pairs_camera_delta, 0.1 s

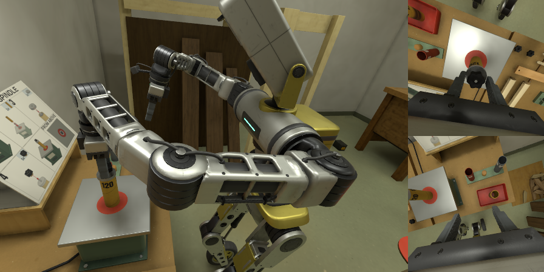R -204 -88 744, -37 81 45, -15 -53 83, 72. L -275 88 555, -10 85 52, 32 52 -79, 46. Base. Camera 695, 10 -85 -52

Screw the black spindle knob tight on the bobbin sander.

R: position x=+0 y=+0 z=+0 | L: position x=+0 y=+0 z=+0 rotation rx=+2.7 ry=-23.0 rz=-14.2 | base forward=+0 left=+0 turn_left=+0.0
